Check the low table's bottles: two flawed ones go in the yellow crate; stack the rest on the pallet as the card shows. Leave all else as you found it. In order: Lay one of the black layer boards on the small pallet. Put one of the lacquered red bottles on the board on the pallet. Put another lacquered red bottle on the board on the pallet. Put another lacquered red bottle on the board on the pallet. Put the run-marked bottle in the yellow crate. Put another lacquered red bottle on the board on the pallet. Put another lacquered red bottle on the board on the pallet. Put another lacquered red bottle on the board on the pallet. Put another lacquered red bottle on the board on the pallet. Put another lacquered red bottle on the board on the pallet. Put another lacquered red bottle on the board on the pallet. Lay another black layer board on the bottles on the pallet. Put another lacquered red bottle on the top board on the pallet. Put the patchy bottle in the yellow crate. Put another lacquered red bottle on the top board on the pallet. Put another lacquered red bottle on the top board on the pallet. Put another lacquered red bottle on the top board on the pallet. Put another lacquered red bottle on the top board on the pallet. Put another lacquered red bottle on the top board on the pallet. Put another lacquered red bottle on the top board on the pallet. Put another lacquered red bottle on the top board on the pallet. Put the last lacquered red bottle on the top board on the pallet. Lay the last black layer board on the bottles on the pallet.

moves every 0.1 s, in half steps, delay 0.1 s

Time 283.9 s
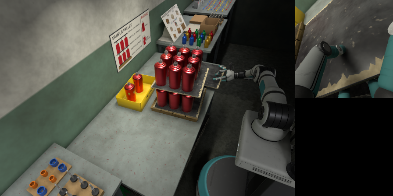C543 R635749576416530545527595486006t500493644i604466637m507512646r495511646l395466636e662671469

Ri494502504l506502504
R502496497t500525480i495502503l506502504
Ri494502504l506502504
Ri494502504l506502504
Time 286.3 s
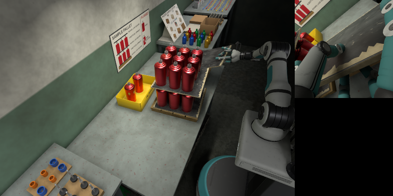C543 R633698575417524551521597488006t500490646i589470645m506510645r495510645l407468644e659627461

R501496498
Rm489478483r509475482
R499494497504500505500
hold
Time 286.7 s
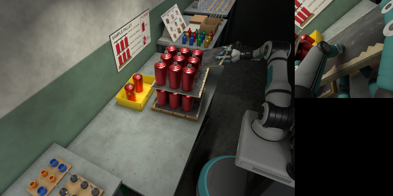C543 R633698575417524551520597488006t500490646i589470645m506510645r495510645l407468644e659627462

R498484496505502508500
R493462493506508509500
R485436490508514510500r508475482
R479418489509520513500
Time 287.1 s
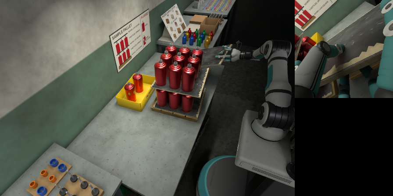C543 R632691575420519556516598489006t500490646i589470645m506510645r495510645l407468644e657620459

R475406487509522513500
R473402487509522513500t501530475m490478483r507474482
R473400487510522511500
R473400487510524511500
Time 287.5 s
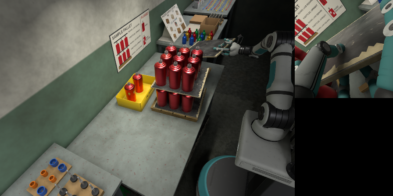C543 R626671573430512570508599491006t500490646i589470645m506510645r495510645l407468644e650604448

R470398483511522512500
R468402480512520510500
R465406473512518510500m491478484r506474483
R459408467511512509500
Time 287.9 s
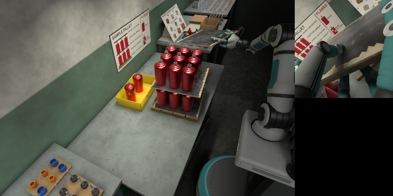C543 R621652570441505580503600496006t500490646i589470645m506510645r495510645l407468644e642591434

R456414458511506509500
R452424448514500509500
R448434441512494508500t501530474r505474483
R445444434510490506500
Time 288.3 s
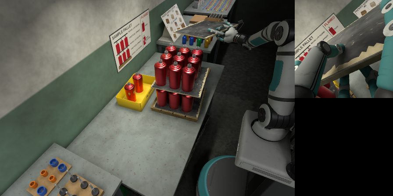C543 R611636561444498583498600501006t500490646i589470645m506510645r495510645l407468644e637583420

R444454429510484506500
R443462426510478506500
R442468423510476506500
R442472423508476505500m492478485r504474484l499501500
